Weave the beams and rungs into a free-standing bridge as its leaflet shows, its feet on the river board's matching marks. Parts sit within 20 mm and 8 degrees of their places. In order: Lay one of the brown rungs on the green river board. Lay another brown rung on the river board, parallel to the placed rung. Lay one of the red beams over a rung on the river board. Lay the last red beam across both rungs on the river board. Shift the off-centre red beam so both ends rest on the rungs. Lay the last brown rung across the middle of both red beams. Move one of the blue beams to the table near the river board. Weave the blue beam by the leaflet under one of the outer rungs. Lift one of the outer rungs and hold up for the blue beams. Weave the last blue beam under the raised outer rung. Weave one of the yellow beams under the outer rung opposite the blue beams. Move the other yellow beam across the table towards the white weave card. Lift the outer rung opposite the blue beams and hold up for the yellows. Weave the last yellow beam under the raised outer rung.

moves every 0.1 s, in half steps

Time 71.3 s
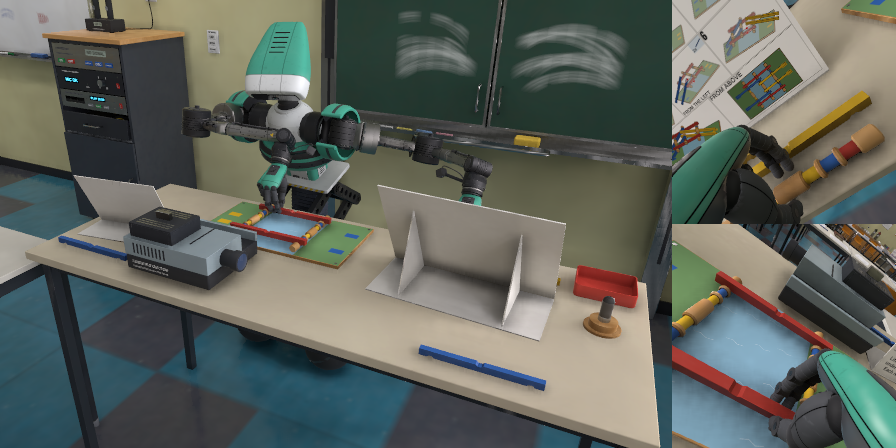C525 R459669647508600498454502411009t514533624i524556626m506557625r490542556l478542551e387615702 L590672602500600500542500591032t515477624i524430625m506430625r490460566l479461560e582636703

L499504502t501491498i500504499m500504499r500499499l500500499
Rt505521493m499490495 L499504502t500497500i500502500m500502500r499500500l501500500
Lt500502500l501500500
Lr500500501
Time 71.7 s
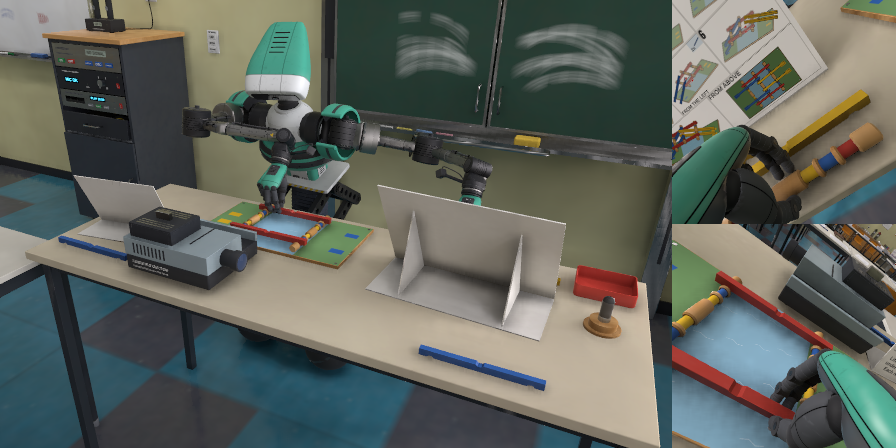C525 R459669648508600498454502411009t515533625i524556626m506557625r490542556l478542551e387615702 L590673603500600500542500591025t515472624i524432625m506432625r490460565l479461559e582636704

Lm500499500
hold
Rt502511497i499495498m500495498 Lt500496500i500505500m500505500
Rt500499500i500499500m500499500 Lm500505500
Ri500501500m500501500 Li500505500m500505500
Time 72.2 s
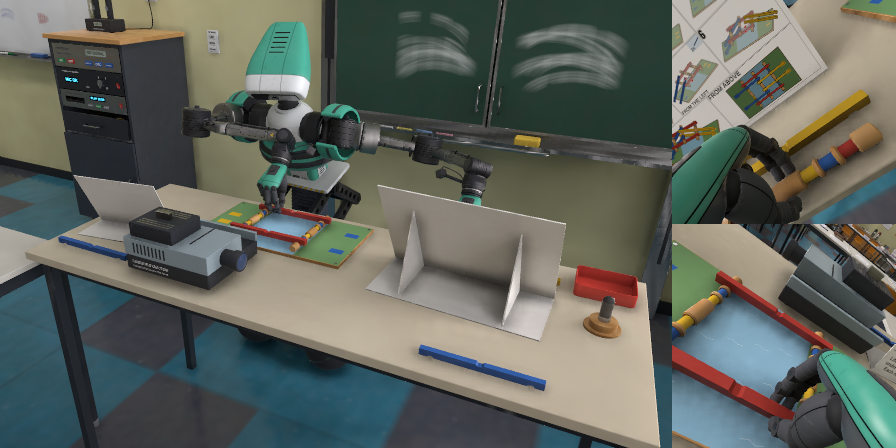C525 R459669647508600498454502411010t514532625i524556626m506557626r490542556l478542551e387615702 L590673603500600500542500591021t515472624i524436625m506436625r490460566l479461559e582636704

Rt500499500i500502500m500502500 Lt500497500i500505500m500505500
Rt500499500i500502500m500503500 Lt500501500i500506500m500505500
Rt500498500i500503500m500503500 Lt500497499i500502499m500501499
Rt501493500i500510500m500508500r500500503l500499503 Lt501487497i499504498m500503498r500500498l500500498
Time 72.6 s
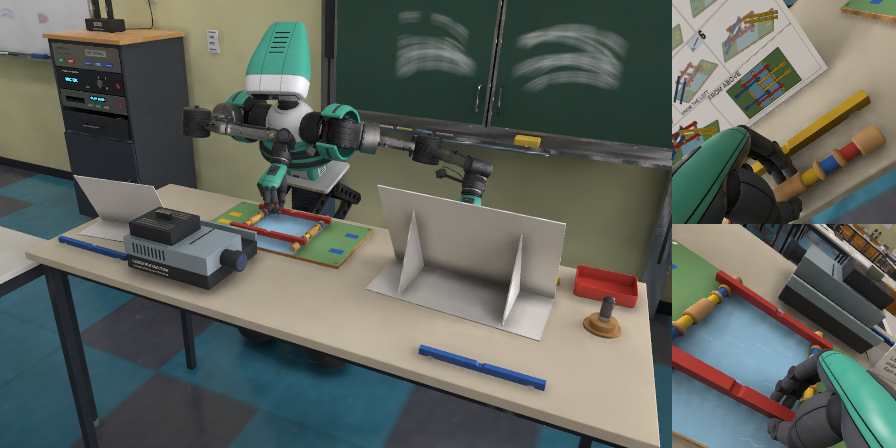C525 R459669648508600498454502411015t514530625i524559626m506561626r490542556l478542551e387615702 L590673602500600500542500591019t515473624i524440626m506439626r490460566l479461559e582636703

Rt501494500m500508500r500499504 Lt502479494i499506497m499506497r500500497
Rt501497500r500497504l501498506 Lt502480494i498508497m499508496r500500497l500500497
Rr500499505l500499504 Lt502481494i498511497m499510496r500500497
Rr500499504l500500503 Lm500510496r500500497l501499498
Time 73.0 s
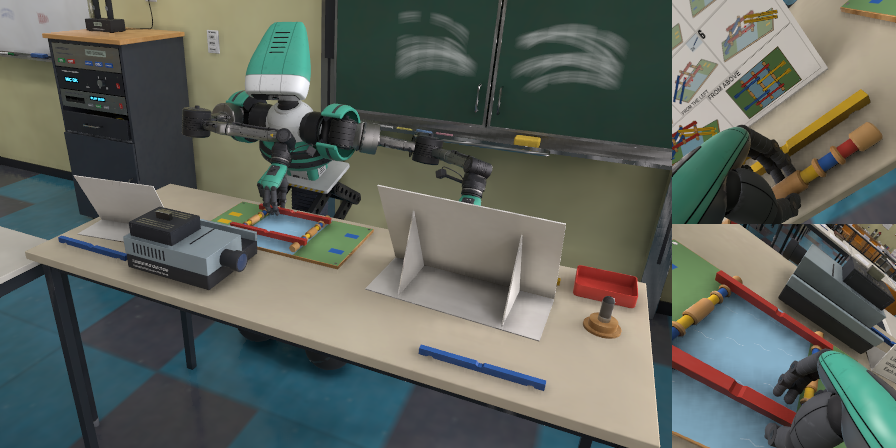C525 R459669647508600498454502411029t515525625i524568626m506568626r490540562l478539556e387615702 L590673602500600500542500591016t515470624i523438625m506438625r490460562l479461556e582636703

Rr500501503l500500502 Lr500500497l501499498
R500488500r500500502 L500488500r500500497l500499498
R500468500r500500502l501500501 L499466497e498500490
R483456503499494502500l501500501 L482448505500508500500r500499497l500500498
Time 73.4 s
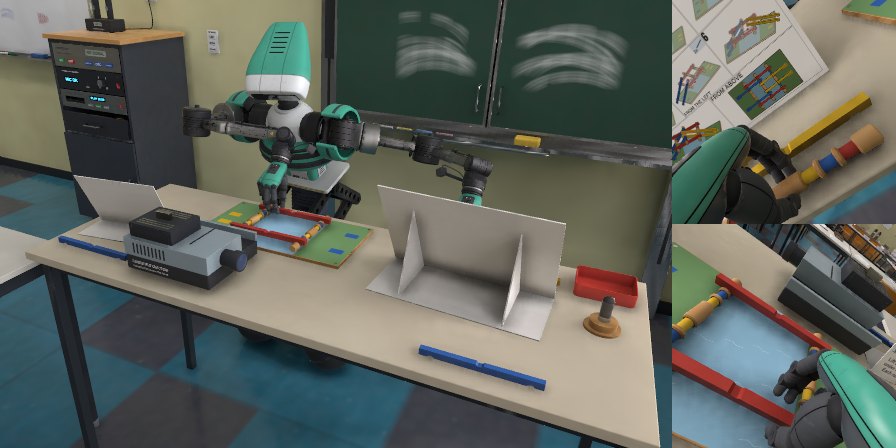C525 R459667647508600498454502411029t515525625i524568626m506568626r490540565l478539558e387614702 L590671602500600500542500591016t515470624i523439626m506439625r491460559l479460554e582636703

R452460512501482503500 L451442518500518500500
R421474519502470505500e413488549 L421448534500528500500l500499498
R403488526502464505500e397498565 L402458541499534502500
R397496527502462505500e395506577 L392470543499538502500m499509496r499499499
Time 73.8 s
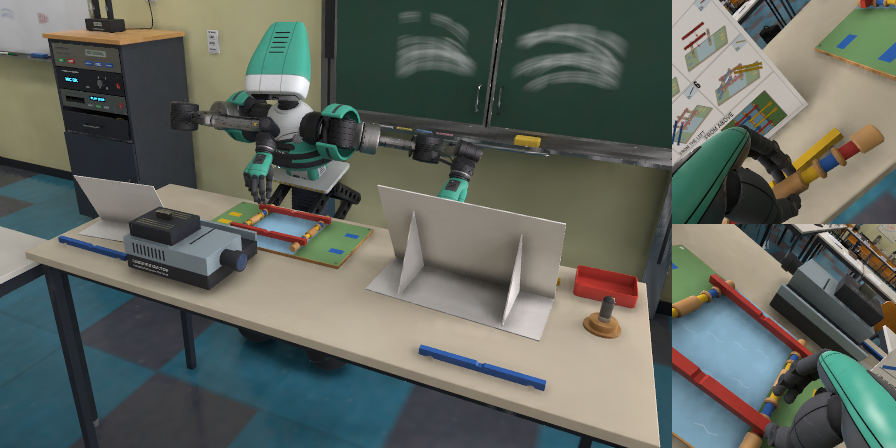C525 R446661651505600499470501405029t515525625i524568626m506568626r490540566l479539559e373612711 L577660608500600499557501582016t515470624i523439626m506439625r491459557l478459552e582636706

R397502527502462505500e403514584 L391478540499540502500
R398500526501462507500e410516592 L388480536501542503500
R397502527501462507500m501500500e422518595 L389484535501542503500
R397500527499460506500e433518601 L384488532501542503500
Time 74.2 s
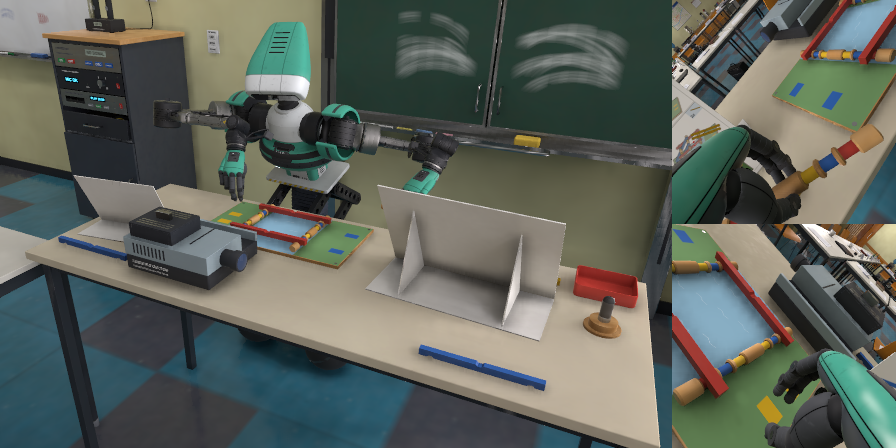C525 R425661656501600501496501400029t515525625i524568626m506568626r490540566l479539559e355615729 L555657615499600499577501563016t515470624i523439626m506439625r490458556l478459551e582637707

R397502527499460506500 L386492528503542504500
R397500527499462506500 L385494526503542504500
R397500527499462506500 L385494521501540503500e494492462
R397500527499462506500 L383496520501540503500e492492454
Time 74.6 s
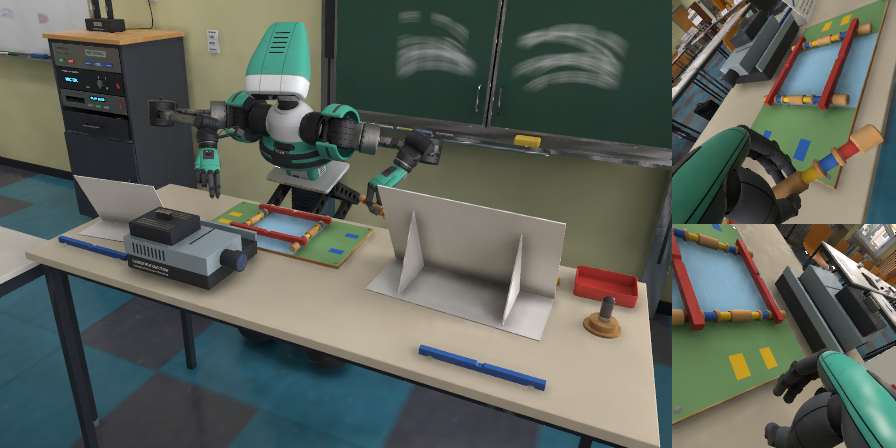C525 R405661662497600500523500403029t515525625i524568626m507568626r490540566l479539559e344620749 L532655621498600500592502539016t515470624i523439626m506439625r490458556l478459551e582636702

R397502527499462506500 L384496518501540503500e489490445
R397500527496462507500 L384496518501542503500
R396502529496460507500 L385498517499542502500
R396502529496460507500 L382498513500540500500
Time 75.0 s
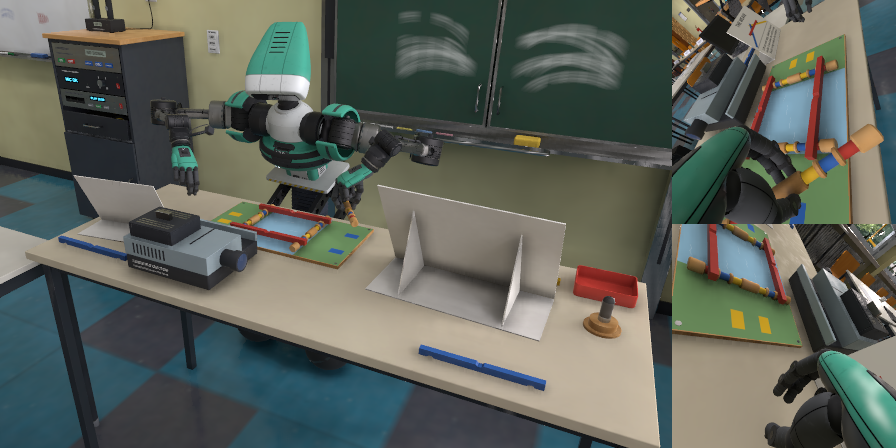C525 R384662667493600496548500412029t515525625i524568626m507568626r490540566l479539559e341623766 L509655625498600501599502511016t515470624i523439626m506439625r490458556l478459551e579632689

R396502529497460505500 L383498511500540500500
R397502527497460505500 L382502509500540500500
R397500527496460504500e501502525 L384504505500540500500
R398502530496462504500e501500516 L383506498497540501500
